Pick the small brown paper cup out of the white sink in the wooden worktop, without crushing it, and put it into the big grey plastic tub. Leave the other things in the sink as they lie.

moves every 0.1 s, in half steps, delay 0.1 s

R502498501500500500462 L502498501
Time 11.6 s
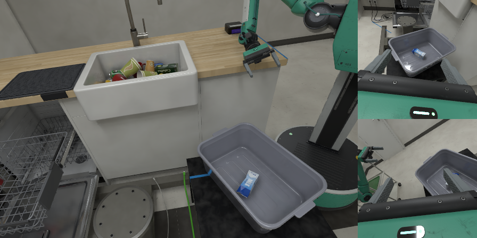C541 R584620455515535408405531496110e597532565 L662632367409539511514505599110e754680404

R486496498502506501500
R459492494502516501500
R432488491504524500500
R414486493504530500500
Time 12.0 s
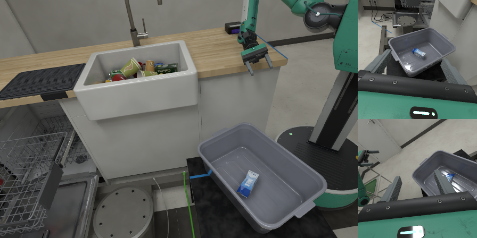C541 R578619454509536407405531503072e598532566 L662632367409539511514505599110e754680404

R402484496504536500500
R397484503504538500500e503520514
R395484513505540498500
R397484520506540496500
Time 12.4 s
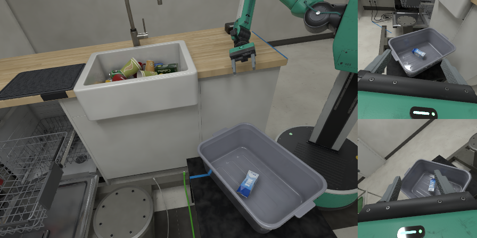C541 R557616454486539409409531527072e598536569 L662632367409539511514505599110e754680404

R400484528504540495500
R403484536502540496500
R406486544500540494500
R408488549500538494500
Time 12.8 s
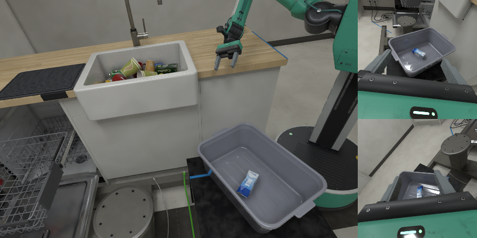C541 R536613461463542417422534552072e600542573 L662632367409539511514505599110e754680404

R412488555499538491500
R415490558499540491500e512574535
R419490566498540490500e512576533
R422492568498538490500e506562522
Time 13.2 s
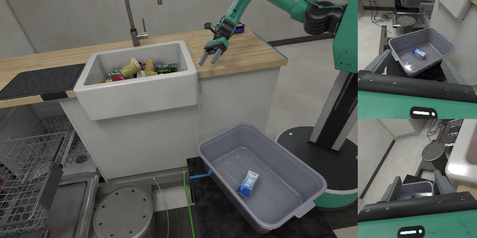C541 R518611472444544430442539571072e602552579 L662632366409539511514505599110e754680404

R425494573498538490500e504540512
R426496573498538490500e502530510
R429498579496538490500e501524507
R432498582494538489500e498520504
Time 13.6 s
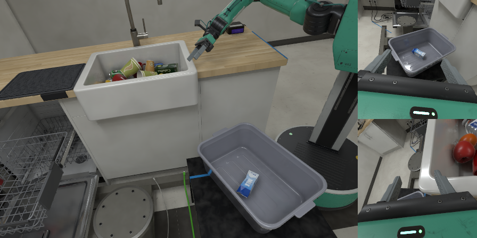C541 R501610488431548446466545583072e603562582 L662632367409539511514505599110e754680404

R435500584494538489500e496512500
R439502585494536489500e493508497
R440504588494536489500e491508496
R440506592494538489500e489508495
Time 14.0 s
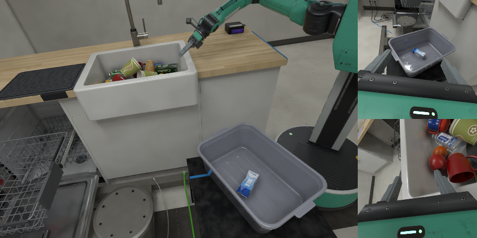C541 R489611503424551461489550586072e602564582 L662632367409539511514505599110e754680404

R442506593494538489500e487508495
R444508594495538487500e482506491
R444512594493536486500e477504486
R444514598492536488500e474506485
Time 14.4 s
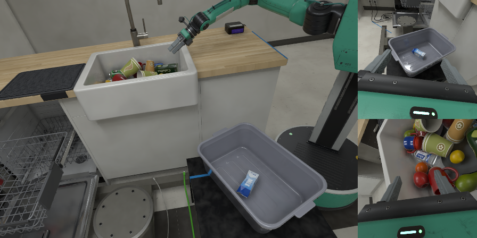C541 R475613525420558481521555581072e600566581 L662632367409539511514505599110e754680404

R446516599494536489500e472510484
R445520601494536489500e465512479
R446526594492534488500e461518475
R447530586493532491500e456520471
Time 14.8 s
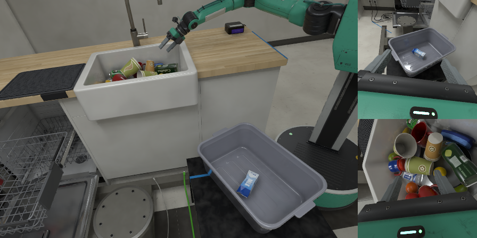C541 R463618546423564497545557569072e594567578 L662632367409539511514505599110e754680404

R452534569494526493500e457520469
R459534548497518497500e457524469
R473526528499508497500e469518476 L504500500
R489510511
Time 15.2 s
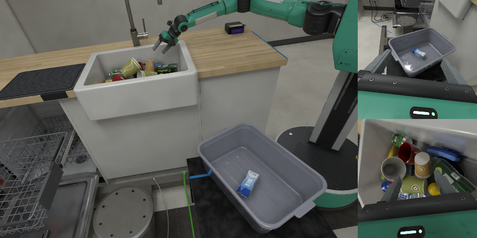C541 R454626559427568507558557558072e585572572 L662632367409539511514505599110e754680404

hold
hold
hold
hold
R503496499
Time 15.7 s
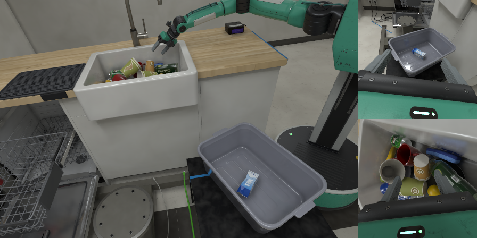C541 R453627560427568507558556558072e584573571 L662632367409539511514505599110e755680404

R504494500
hold
R504496500
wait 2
R488516504500502500496
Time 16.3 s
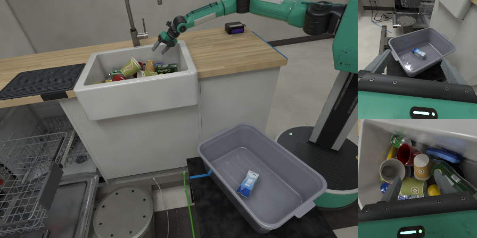C541 R453626560427568507558556558072e584573571 L662632367409539511514505599110e755680404

R474538506497504501500
R460556507497504501500
R457560510497504501500
R453558509497504501500
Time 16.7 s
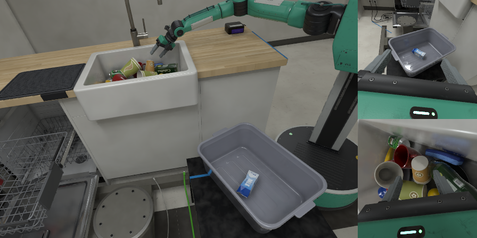C541 R448634561427568507559557557068e579576566 L662632366409539511514505599110e754680404

R454550507
R459538505
R466528503
R475520503
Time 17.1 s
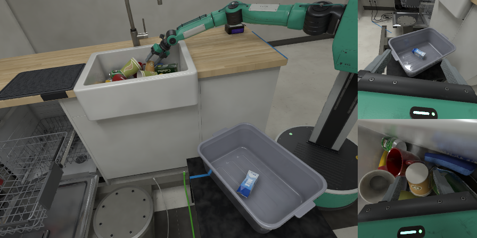C541 R438645562427568507560558555068e568583554 L662632366409539511514505599110e755680404

R484512502
hold
R500498500 L502498501
hold
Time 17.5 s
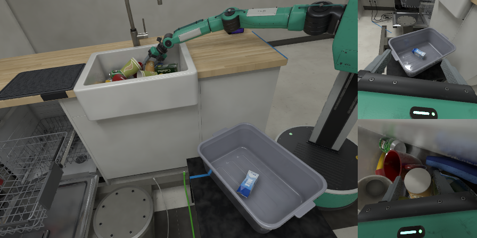C541 R434649563427568508560558555068e564588547 L662632366409539511514505599110e755680404

hold
R504496500500500500497
hold
R504496500500500500497
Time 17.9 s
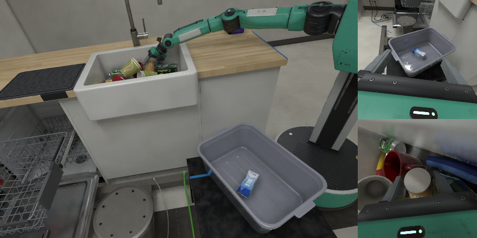C541 R434649563427568508560558555065e564588546 L662632367409539511514505599110e754680404

hold
R503496499499500502497
hold
R504496500500500500497
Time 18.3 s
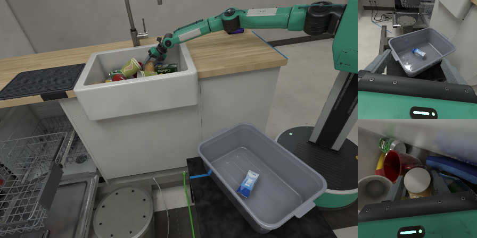C541 R434649563427568507560558555059e564588547 L662632367409539511514505599110e754680404

hold
R503496499500500500497
hold
hold
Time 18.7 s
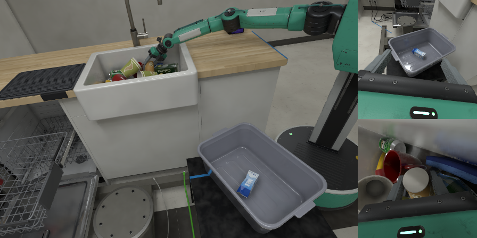C541 R434649563427568507560558555055e564588546 L662632367409539511514505599110e754680404

hold
R507482499
R509464499
R514440502
